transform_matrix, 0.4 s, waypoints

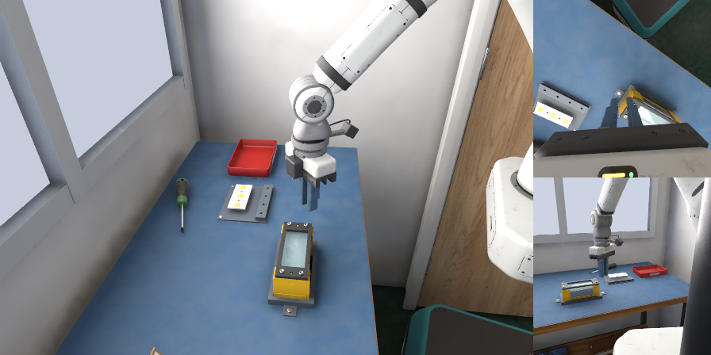R 521 250 907, -1 -1 -100, -80 60 0, 15. Camera 318 852 1371, 38 -76 -54, -90 -43 -3
matrix: -0.600 -0.800 -0.007 0.521 -0.800 0.600 -0.011 0.250 0.013 -0.001 -1.000 0.907; gripper: 0.015

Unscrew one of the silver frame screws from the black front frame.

matrix: -0.726 -0.687 0.001 0.523 -0.687 0.726 -0.005 0.275 0.003 -0.004 -1.000 0.905
